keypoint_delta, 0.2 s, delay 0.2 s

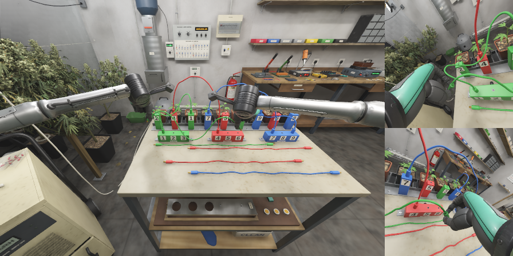R 192 302 447, 6 98 21, 52 -21 82, 1, tips 15 36 124, 16 59 125, 6 45 62, -10 43 56, -22 42 50. L -194 298 502, -2 99 16, 41 16 -90, 1, tips 15 -36 124, 16 -59 126, 7 -45 63, -10 -43 56, -22 -42 51. Base. Head 0 28. Camera 450, 0 58 81, 100 0 0

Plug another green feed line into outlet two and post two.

R447484494435475557437479544t502512496i502488496m500499500r500500500l501499501 L443479534576478546574481535t503476491i505525489m500500500r500500500l500500500 B500500500
